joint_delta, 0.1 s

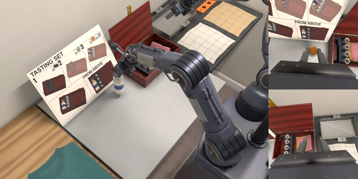R joints -3 26 -3 86 -28 36 13, 628 -256 246, 57 0 -82, 0 -100 0, 45. L joints -19 35 -14 89 -26 33 24, 615 164 175, 47 0 -88, 0 -100 0, 29. Torso joints 495. Base. Camera 23 764 1149, 39 -47 -80, -76 -64 1

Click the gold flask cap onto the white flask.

R500501500500500499500500 L477535544394517644513494 B500500500
